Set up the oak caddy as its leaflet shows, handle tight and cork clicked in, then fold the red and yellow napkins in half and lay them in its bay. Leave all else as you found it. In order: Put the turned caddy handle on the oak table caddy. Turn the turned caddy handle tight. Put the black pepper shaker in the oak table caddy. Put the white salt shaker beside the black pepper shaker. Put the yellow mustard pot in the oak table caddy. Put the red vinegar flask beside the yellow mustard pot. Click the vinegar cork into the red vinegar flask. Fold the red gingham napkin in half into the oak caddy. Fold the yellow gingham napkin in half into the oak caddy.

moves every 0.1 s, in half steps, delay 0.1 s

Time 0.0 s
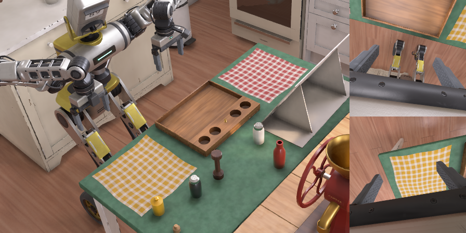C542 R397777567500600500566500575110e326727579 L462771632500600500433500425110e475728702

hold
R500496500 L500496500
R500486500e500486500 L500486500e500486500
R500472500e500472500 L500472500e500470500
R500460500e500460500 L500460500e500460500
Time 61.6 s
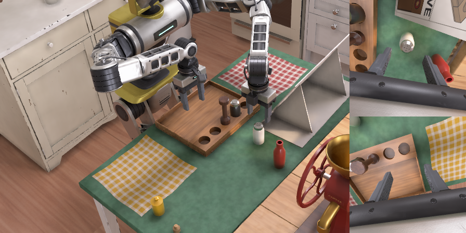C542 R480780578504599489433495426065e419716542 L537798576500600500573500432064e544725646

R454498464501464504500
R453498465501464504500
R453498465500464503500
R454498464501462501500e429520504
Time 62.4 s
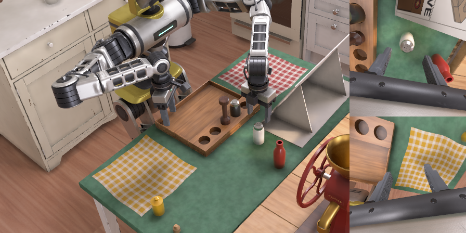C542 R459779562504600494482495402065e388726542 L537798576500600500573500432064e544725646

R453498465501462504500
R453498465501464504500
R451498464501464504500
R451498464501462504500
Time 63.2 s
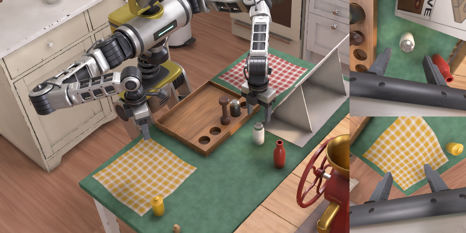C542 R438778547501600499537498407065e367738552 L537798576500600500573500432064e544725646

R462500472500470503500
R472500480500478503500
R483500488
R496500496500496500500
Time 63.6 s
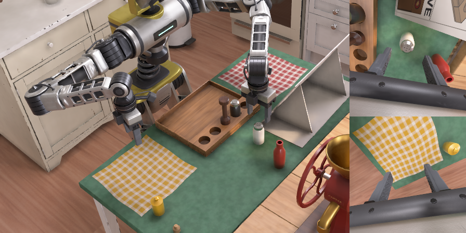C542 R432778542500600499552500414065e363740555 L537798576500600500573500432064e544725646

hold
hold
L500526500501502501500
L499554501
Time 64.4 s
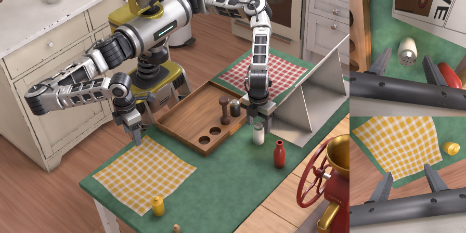C542 R432778542500600499552499415065e363740555 L537815576499600500572501431064e545735644

L500530500
L500510500
hold
hold
L500500500500500500468
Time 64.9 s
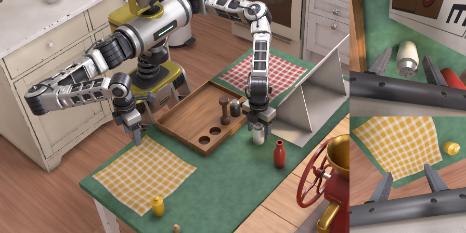C542 R432778542500600499552499415065e363740555 L537819576499600500572501431064e544737643

hold
hold
hold
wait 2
L500486500500500500490
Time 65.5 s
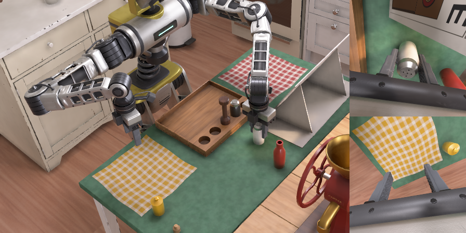C542 R432778542500600499552499415065e363740555 L537819576499600500572501431040e544737643

L500460500
L500432500
L500410503
L500400511e504438521
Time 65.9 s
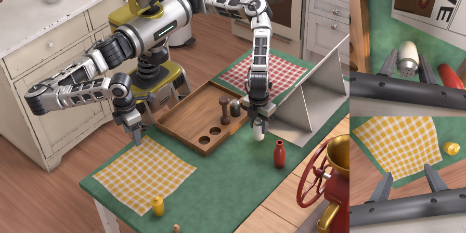C542 R432778542500600499552499415065e363740555 L537808576499600500572500431040e545730645

L499404528
L497430552
L498468579500500500500
L495498596
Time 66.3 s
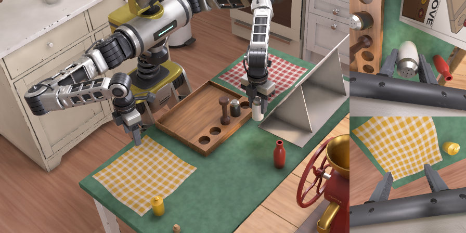C542 R432778542500600499552499415065e363740555 L537791585500600500572500431040e550719657

L486512602
L477516600501500499500
L471518597e517486570
L471530583e512494553
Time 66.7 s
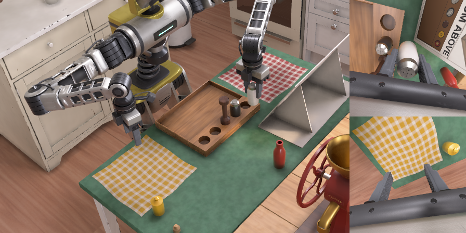C542 R432778542500600499552499415065e363741555 L533793606501600499572499431040e556716673

L476550562e511510529
L485560536
L493558518
L497544506
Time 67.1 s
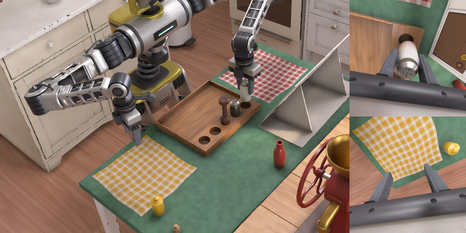C542 R432778542500600499552499415065e363740555 L529804618500600500572500431040e558719677

L499524501
L500510500
hold
hold
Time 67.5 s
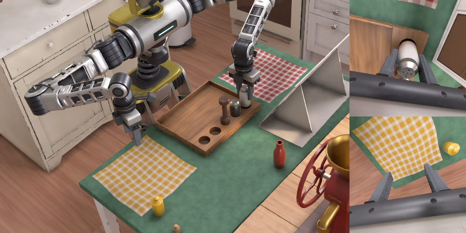C542 R432778542500600499552499415065e363740555 L529809618500600500572500431040e558721676

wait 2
L503502503500498503500
L504504504
L504508504499500501500
L501510501
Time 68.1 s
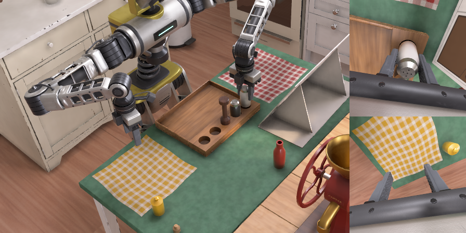C542 R432778542500600499552499415065e363740555 L530810619499600500573500431040e559722677

L500510500
L500510500
L501512501
L501510501
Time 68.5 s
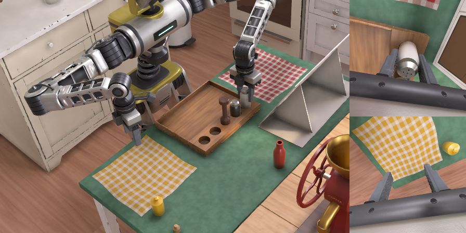C542 R432778542500600499552499415065e363740555 L529812619499600499572500431040e559724676

L501510501
L501510501
L501512501
L501512501
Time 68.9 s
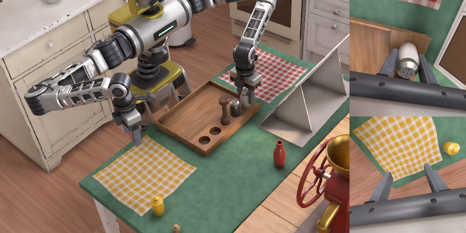C542 R432778542500600499552499415065e363740555 L530814619499600499572500431040e559725676

L501510501
L501508501
hold
hold
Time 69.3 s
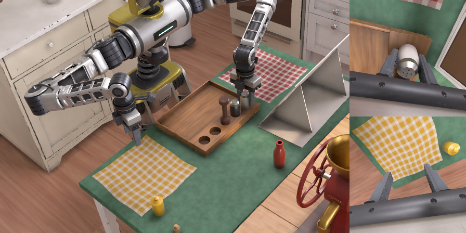C542 R432778542500600499552499415065e363740555 L530816619499600499573500431040e559726675

hold
R508510479 L501502501501500499524
R518522455 L501498501
R527534436 L500474500
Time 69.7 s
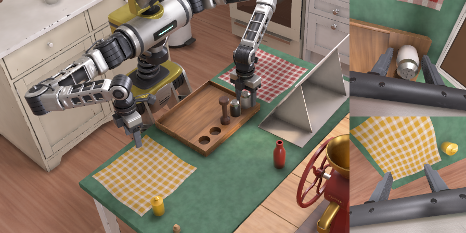C542 R434781537500600499552499415065e365740553 L530816619499600500573500431064e559726675

R531540423 L501444504e497466523
R534544417500500500500 L510422516500498500500e496456542
R536544416e552480470 L516412531500496500500e497458564
R536544416 L527420552501492501500e498468585
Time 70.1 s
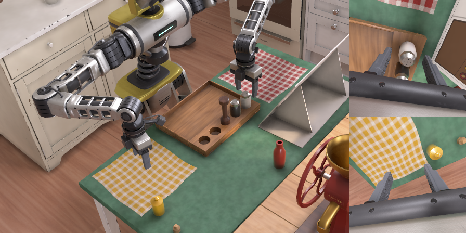C542 R441790520500600501552501415065e374736547 L532801622500600499574500432064e558718684

R533540419 L537436570501490501500
R527534433 L543454583501490499500
R521524452 L545466587501488499500
R512512475 L546470592503488500500e485542617
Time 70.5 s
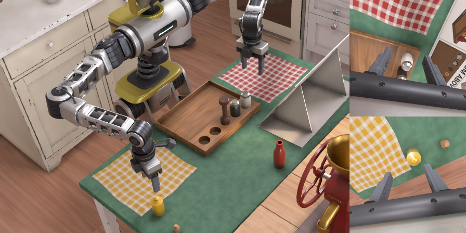C542 R447797506500600500552500415065e385735542 L540790639500600499579500438064e557717708

R503504492500500500500 L547472593503488500500
L547472593503488500500
L549472592501488499500
L549472592501488499500
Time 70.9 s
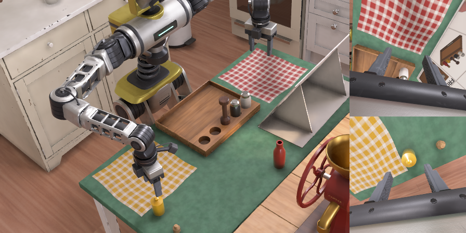C542 R447798505500600500552501415065e386735542 L550783659500600499584500445064e550730731

L548474587503488500500
L539480573503490500500
L528484556503492500500
L516492531
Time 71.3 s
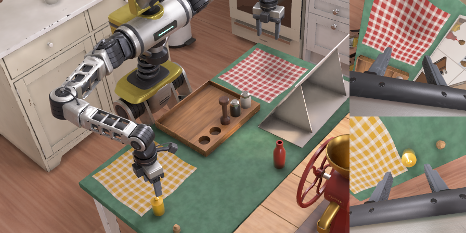C542 R447798505500600500552500415065e386735542 L559778674499600500588500452064e543741743

L507498510
hold
L500500500501500499500
hold
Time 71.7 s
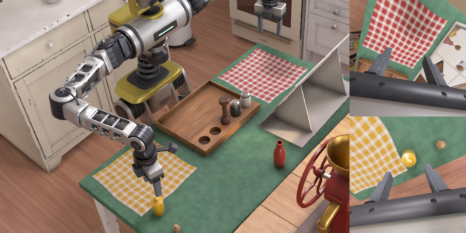C542 R447798505500600500552500415065e386735542 L559778676500600501588500452064e542741743

R500504500
R500526497
R500552497
R499570499
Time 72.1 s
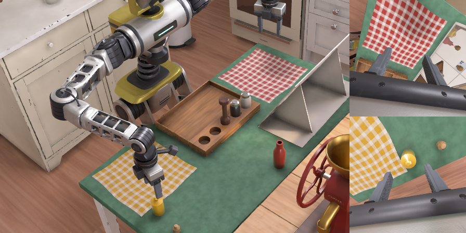C542 R447803504500600500552500415065e387737541 L559778676500600501588500452064e542741743

R499576499
R500568500499500499500e514510495
R501554499e510510496
R500528500e504506499
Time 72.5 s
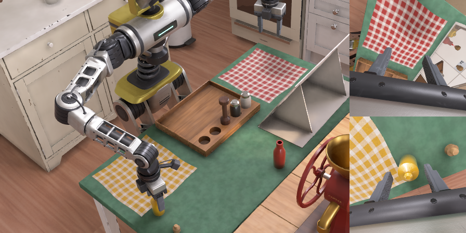C542 R447818504500600500552500415065e389740540 L559778676500600501588500452064e542741743

R500510500
hold
hold
R500500500500500500467
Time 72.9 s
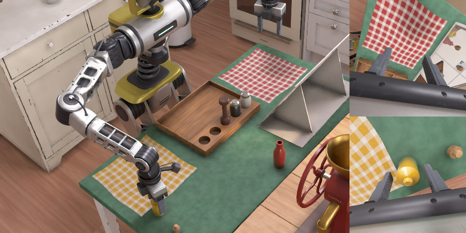C542 R447819504500600500552500415065e389740540 L559778676500600501588500452064e542741743

hold
hold
hold
R500496503
R503474509
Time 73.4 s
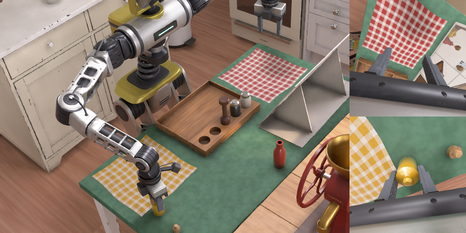C542 R447819504500600500552500415040e389740540 L559778676500600501588500452064e542741743

R512454519
R531456547
R546470575
R556480588
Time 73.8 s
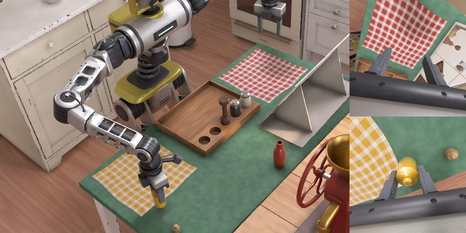C542 R452811511500600500552500415040e388738541 L559778676500600501588500452064e542741743

R556486590
R556490590e538486491
R556490590
R556488590
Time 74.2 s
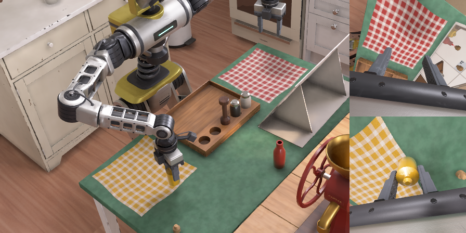C542 R464808531500600499552499415040e396735539 L559778676500600501588500452064e542741743

R556488590
R556490590
R556490590e572482497
R556490590e579482502
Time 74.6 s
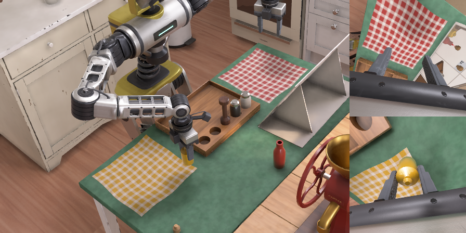C542 R476806550500600500552500415040e410733538 L559778676500600501588500452064e542741743

R556488590
R556488590
R556490588
R556492588
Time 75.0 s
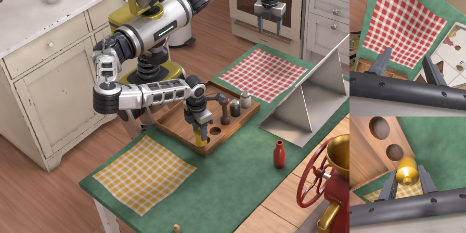C542 R488804570500600499552500415040e428731540 L559778676500600501588500452064e542741743

R552498583
R535518560
R519534532e539514515
R507530510e517510506
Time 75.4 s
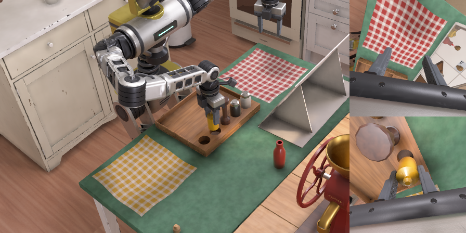C542 R498806585500600500552500415040e442732544 L559778676500600501588500452064e542741743

R503516503
R500506500
hold
hold
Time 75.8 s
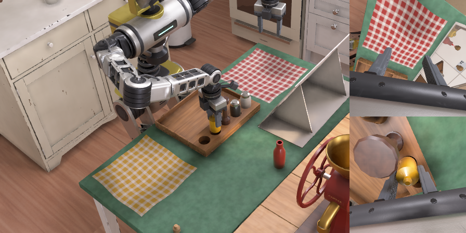C542 R498809586500600500552500415040e443733545 L559778676500600501588500452064e542741743

R499500499
R497502497501500499500
R497504497
R499508499
R500510500
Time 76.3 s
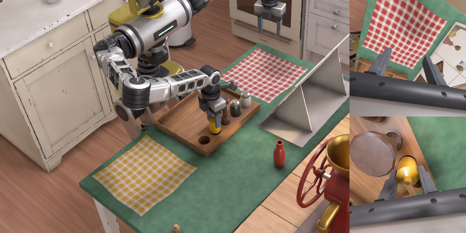C542 R498810585501600501552500415040e442734544 L559778676500600501588500452064e542741743

R500510500
R500510500
R500510500
R500510500
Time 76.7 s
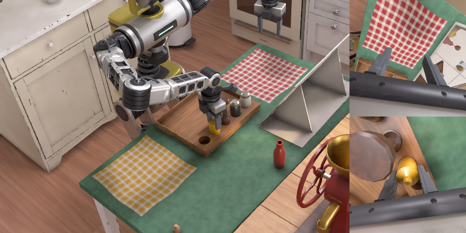C542 R498812585501600500552500415040e443735544 L559778676500600501588500452064e542741743

R500510500
R500510500
R500510500
R500510500
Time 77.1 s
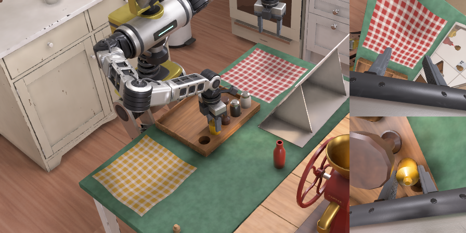C542 R498815585501600500552500415040e443736544 L559778676500600501588500452064e542741743

R500510500
R500508500
hold
hold
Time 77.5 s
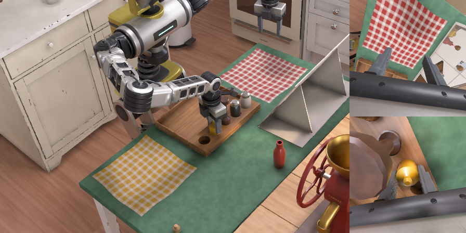C542 R498816585501600500552500415040e443737544 L559778676500600501588500452064e542741743

R500502500501500499524
hold
hold
hold
